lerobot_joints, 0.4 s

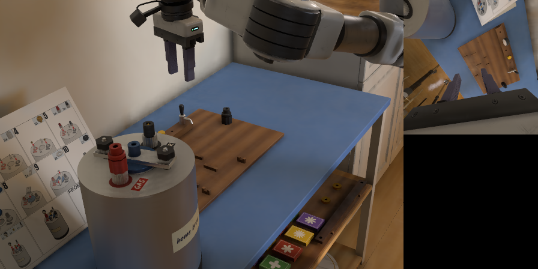R joints -66 107 82 110 71 92 72, 686 73 323, -1 1 -100, 89 -45 -1, 47. Torso joints 633. Base. Camera 215 1001 776, 36 -78 -51, -92 -39 -5
{"j1.pos": -66.4, "j2.pos": 107.4, "j3.pos": 81.9, "j4.pos": 109.7, "j5.pos": 71.2, "j6.pos": 92.2, "j7.pos": 72.0, "grip.pos": 43, "t1.pos": 632.9, "forward.pos": 0.0, "left.pos": 0.0, "turn_left.pos": 0.0}

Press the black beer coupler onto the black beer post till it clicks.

{"j1.pos": -54.9, "j2.pos": 105.0, "j3.pos": 87.9, "j4.pos": 111.4, "j5.pos": 75.2, "j6.pos": 86.8, "j7.pos": 61.8, "grip.pos": 43, "t1.pos": 633.0, "forward.pos": -0.2, "left.pos": 0.1, "turn_left.pos": 0.0}
